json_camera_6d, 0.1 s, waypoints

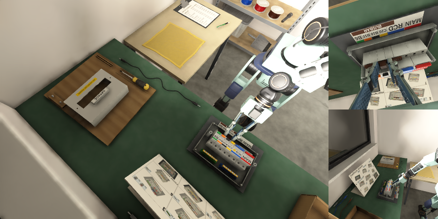R 301 111 705, -42 74 52, 78 59 -22, 26. Base. Camera 755, 6 -42 -91
{"arm": {"position": [0.301, 0.111, 0.705], "rotation": [0.473, -0.310, 0.824, 0.775, 0.592, -0.222], "gripper": 0.026}, "base": [0.000, 0.000, 0.000]}

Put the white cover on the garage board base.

{"arm": {"position": [0.303, 0.099, 0.677], "rotation": [0.478, -0.314, 0.820, 0.774, 0.593, -0.224], "gripper": 0.025}, "base": [0.000, 0.000, 0.000]}
